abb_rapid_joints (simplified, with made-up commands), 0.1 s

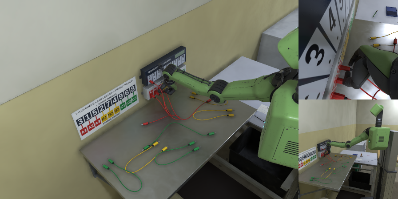R joints 48 22 47 -81 118, 675 -425 71, 57 19 -80, -43 -76 -49, 10, tips 17 30 106, 17 65 108, 6 44 73, -10 40 65. Torso joints 814. Base. Camera 200 658 1030, 35 -68 -65, -91 -40 -8
MoveAbsJ [48.1,21.6,46.7,-81.0,117.9], v10, fine, tool0;
g_MoveTo 9.7;
Set_thumb [17.2,29.6,106.2];
Set_index [17.5,64.8,108.0];
Set_middle [6.2,43.8,73.2];
Set_ring [-9.6,40.0,65.5];
Set_torso [814.0];
Set_base [0.0,0.0,0.0];

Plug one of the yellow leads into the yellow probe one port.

MoveAbsJ [46.4,22.0,51.2,-84.0,118.2], v200, fine, tool0;
g_MoveTo 10.0;
Set_thumb [17.3,29.7,106.2];
Set_index [17.1,64.6,108.0];
Set_middle [6.1,43.9,74.0];
Set_ring [-9.5,39.9,65.7];
